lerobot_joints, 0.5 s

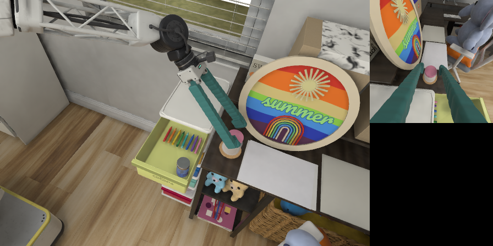R joints -45 38 71 -41 46 -113, 1028 683 114, 67 0 -74, 0 -100 0, 73. Torso joints 145. Camera 1003 143 774, -19 59 -78, 92 38 7
{"j1.pos": -44.5, "j2.pos": 38.1, "j3.pos": 71.1, "j4.pos": -40.8, "j5.pos": 46.1, "j6.pos": -112.6, "grip.pos": 38, "t1.pos": 145.1}

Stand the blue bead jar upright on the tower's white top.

{"j1.pos": -45.4, "j2.pos": 30.4, "j3.pos": 81.8, "j4.pos": -44.2, "j5.pos": 44.2, "j6.pos": -108.0, "grip.pos": 38, "t1.pos": 145.0}
